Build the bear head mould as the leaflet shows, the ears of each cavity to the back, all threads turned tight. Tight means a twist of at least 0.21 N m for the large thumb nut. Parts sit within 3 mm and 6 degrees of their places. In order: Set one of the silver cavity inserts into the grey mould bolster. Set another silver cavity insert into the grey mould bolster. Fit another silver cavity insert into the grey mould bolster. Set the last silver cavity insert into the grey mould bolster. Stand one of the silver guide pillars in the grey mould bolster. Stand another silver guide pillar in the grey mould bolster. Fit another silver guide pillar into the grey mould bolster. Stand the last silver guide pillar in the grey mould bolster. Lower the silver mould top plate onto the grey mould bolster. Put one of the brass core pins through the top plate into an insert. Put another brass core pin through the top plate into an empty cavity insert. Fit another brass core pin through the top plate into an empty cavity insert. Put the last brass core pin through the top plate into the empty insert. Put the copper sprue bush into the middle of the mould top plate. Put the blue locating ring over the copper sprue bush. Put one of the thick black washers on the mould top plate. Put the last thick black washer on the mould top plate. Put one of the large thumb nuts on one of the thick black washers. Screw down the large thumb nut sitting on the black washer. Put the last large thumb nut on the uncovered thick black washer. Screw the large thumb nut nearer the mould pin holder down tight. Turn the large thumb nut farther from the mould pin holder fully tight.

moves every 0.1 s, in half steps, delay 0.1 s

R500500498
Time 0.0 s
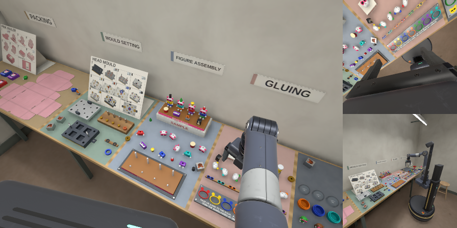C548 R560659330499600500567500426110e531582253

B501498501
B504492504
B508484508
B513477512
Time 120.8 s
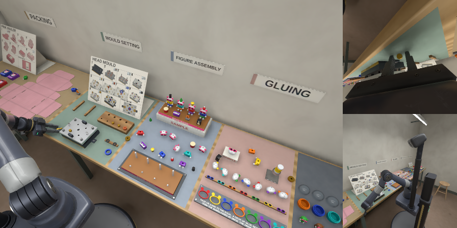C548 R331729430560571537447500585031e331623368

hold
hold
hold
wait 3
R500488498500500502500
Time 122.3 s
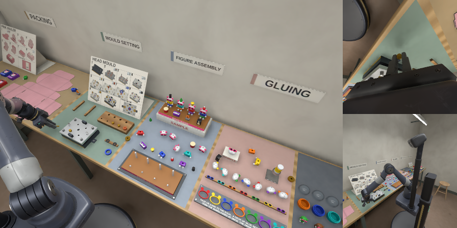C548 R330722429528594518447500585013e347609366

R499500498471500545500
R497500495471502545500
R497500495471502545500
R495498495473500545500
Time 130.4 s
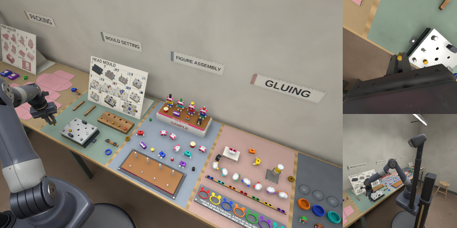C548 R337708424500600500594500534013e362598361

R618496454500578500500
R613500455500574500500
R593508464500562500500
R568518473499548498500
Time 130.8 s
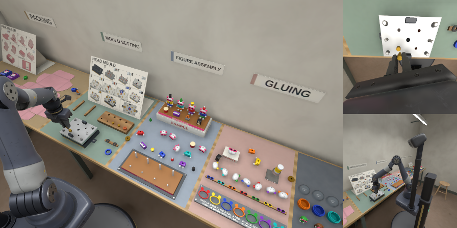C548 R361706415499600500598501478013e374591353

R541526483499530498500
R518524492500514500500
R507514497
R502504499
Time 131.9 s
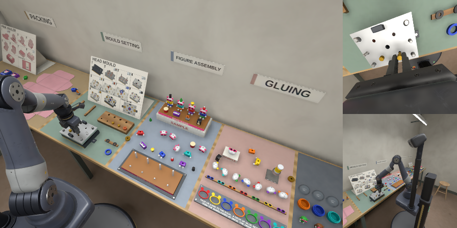C548 R371712411500600500589500455013e378591354

R500510498
R500510498
R500514498
R500518498
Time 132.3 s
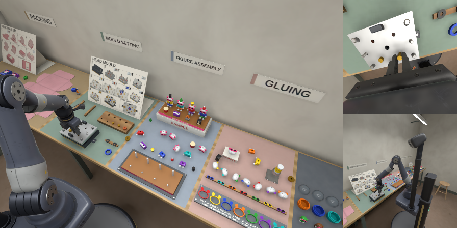C548 R371714411500600500589500455013e378592355

R500518498
R503516497
R502510499
hold
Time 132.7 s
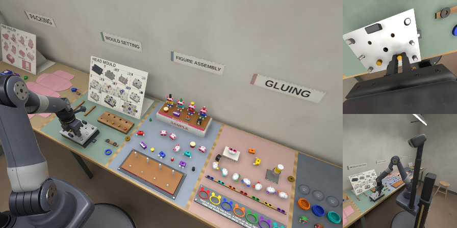C548 R371718411500600500589500455013e377594358

R500502498
hold
R500498498
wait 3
R502500499500500500510
hold
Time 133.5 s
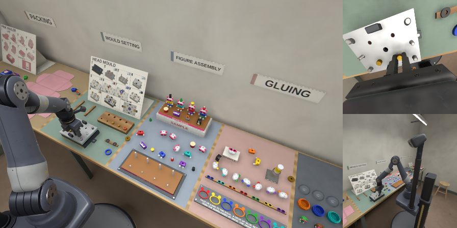C548 R371718411500600500589500455015e377594358

hold
hold
R500498500
R500488500
R502478499
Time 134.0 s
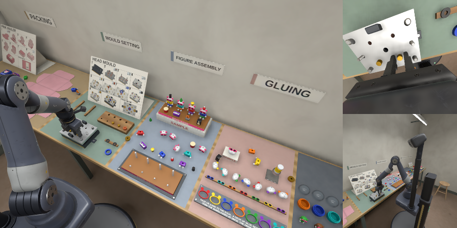C548 R371718411500600500589500454023e377594358

R513468505
R527462517
R550472532
R573488546500500500510
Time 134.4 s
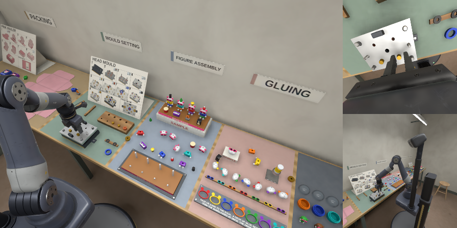C548 R375711414500600500589500455023e379592355

R591498558
R599500567
R601502567
R598506564
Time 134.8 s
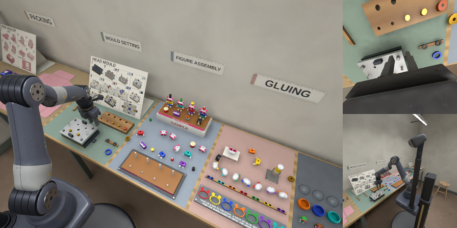C548 R395710427499600500589501455033e387596362

R580524552
R559544537
R534546520
R514534510
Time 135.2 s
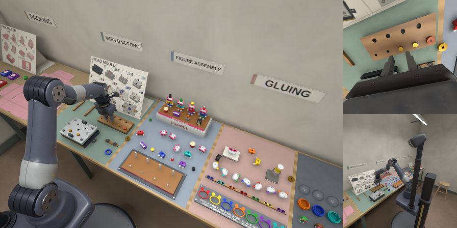C548 R411717438499600499589500455033e396605372

R504516501
hold
hold
hold
hold
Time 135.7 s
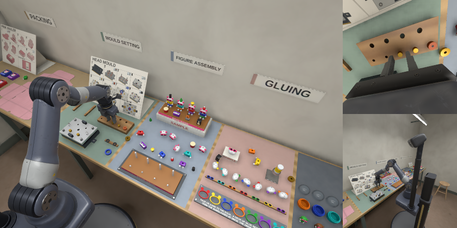C548 R412721438500600500589500455033e397608375

hold
R499498498
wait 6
R500506498
R502512499
R502516499
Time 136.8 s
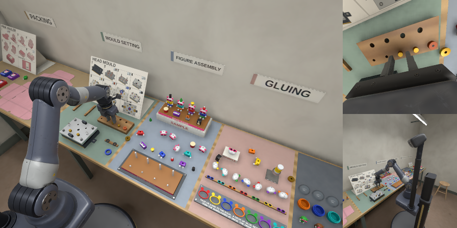C548 R412721438500600500589500455033e397609375

R503514497
R501510496
R500508498
hold
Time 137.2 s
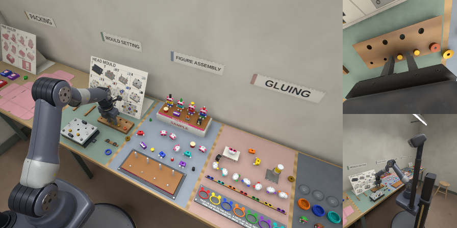C548 R412724438500600500589500455033e398610376

hold
R500498498500500500467
hold
hold
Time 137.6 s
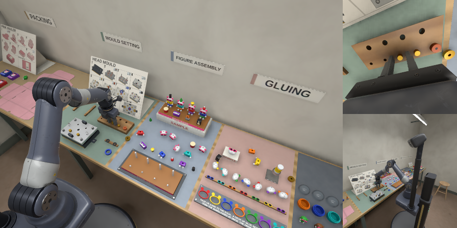C548 R412725438500600500589500455033e398611377

hold
hold
hold
hold
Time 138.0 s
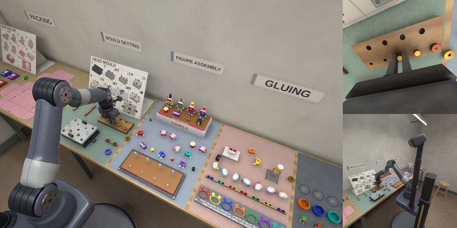C548 R412725438500600500589500455014e398611377

hold
R500488498
R499472498
R493444496
R482420496
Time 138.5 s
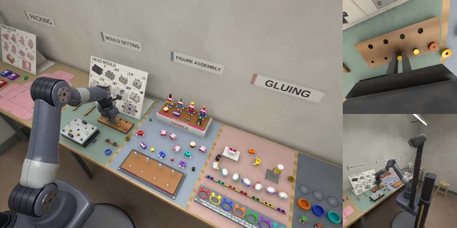C548 R412721438500600500589500455014e398609376

R457422492502500500500
R433442486
R406468482
R388488480
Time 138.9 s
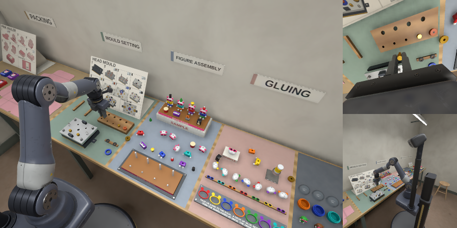C548 R400707436500600501589500455014e392601368

R380498478
R382498476
R398498480
R419500485
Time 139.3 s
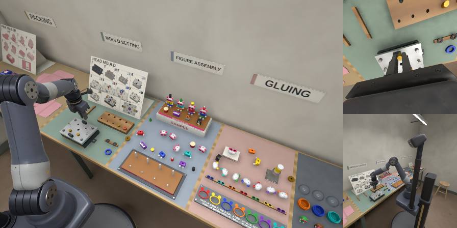C548 R374706432500600500589500455014e380597364

R447510490
R473518492
R491524496
R499524498
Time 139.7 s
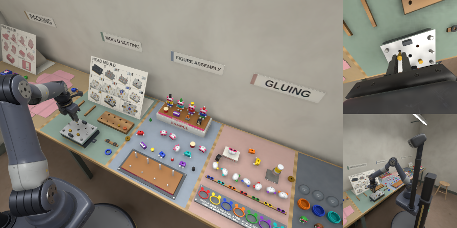C548 R364709430500600500589500455014e374598364

R500514498
hold
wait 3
R502498499
R504498499
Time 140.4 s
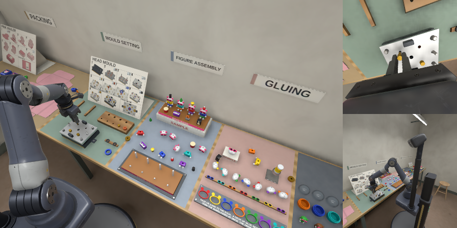C548 R364712430500600500589500455014e374599366

hold
hold
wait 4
R500500498498500501500
R500504498
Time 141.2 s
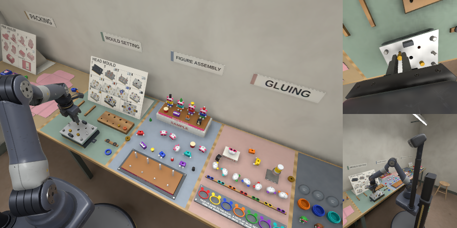C548 R364712430500600500589500455014e374599366

R500508498
R501510496
R501514496
R502518499
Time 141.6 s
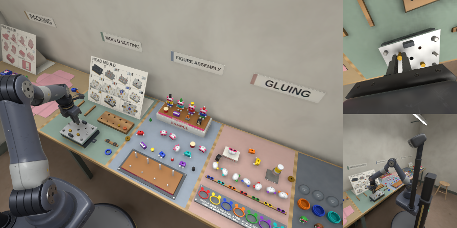C548 R364714430499600499589500455014e374600367

R502518499
R500516498
R500510498
hold
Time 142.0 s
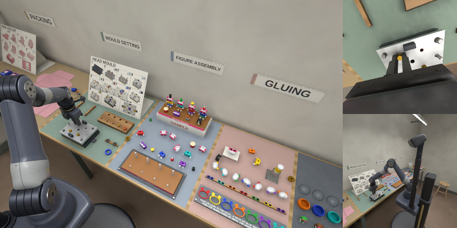C548 R364718430499600499589500455014e374602369

hold
R500498498
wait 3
R502498499500500500510
hold
hold
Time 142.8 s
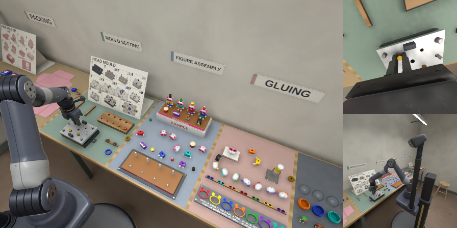C548 R364718430499600499589500455016e374602369

hold
R500496498
R500486498
R507474497
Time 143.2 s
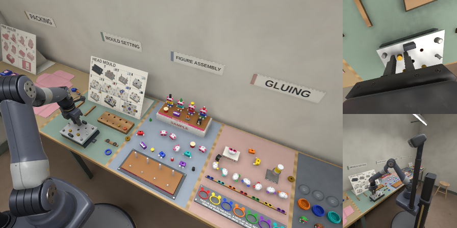C548 R364717430499600499589500455024e374602369

R519462498
R539462501
R565478503
R588494502
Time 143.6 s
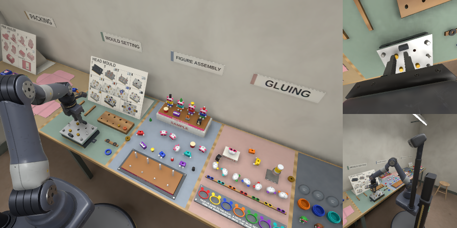C548 R370710431499600499589500455024e376599366

R606500503
R618500503500500500510
R622498504
R618500505
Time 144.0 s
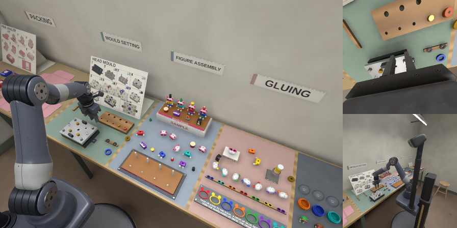C548 R394710432499600499589501455031e387599366

R612504504502500499500
R598516503
R574536501
R549548499
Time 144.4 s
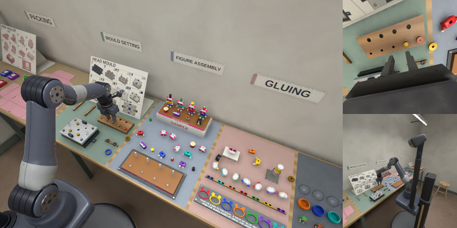C548 R417713433499600500589501455034e398602368

R525538500
R509520498
R500508498
hold
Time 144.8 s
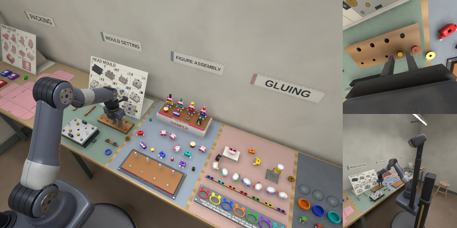C548 R422720433499600500589501455034e403607372

hold
hold
R500498498
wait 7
R499498498
hold
hold
R500506498
R501514496
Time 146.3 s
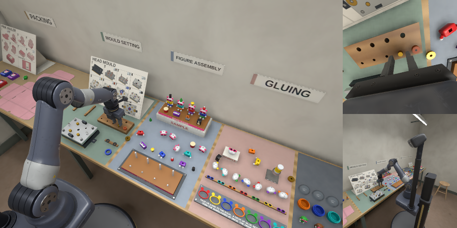C548 R422720433499600500589501455034e402607372

R501518496
R502516499
R502512499
R500508498
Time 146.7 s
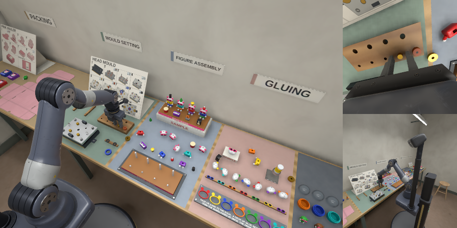C548 R422724433499600500589501455034e403609374

hold
hold
R500498498500500500467
hold
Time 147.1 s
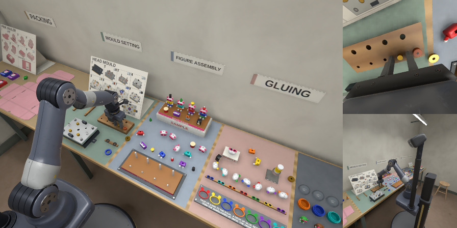C548 R422725433499600500589501455034e403609374

hold
hold
hold
hold
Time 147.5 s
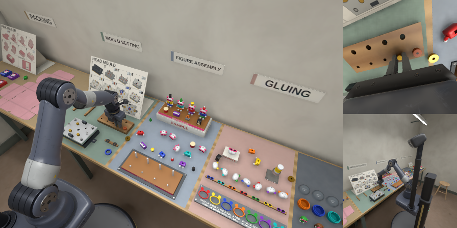C548 R422725433499600500589501455014e403609374

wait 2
R500488498
R499472498
R493442496
R481420495
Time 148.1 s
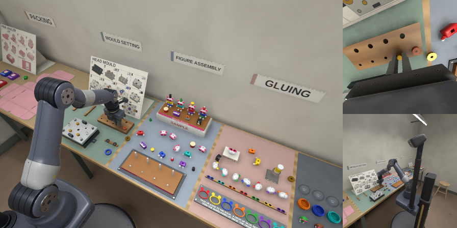C548 R422721433500600500589500454014e403608373

R457424490
R432440484
R407466478
R387488473
